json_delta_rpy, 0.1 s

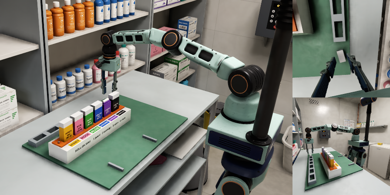R 727 -77 74, 0 0 -100, 98 19 0, 41. Base. Camera -247 1242 847, 44 -78 -44, -85 -52 6

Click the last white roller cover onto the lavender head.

{"arm": {"position": {"x": -0.7, "y": -1.2, "z": -13.1}}}
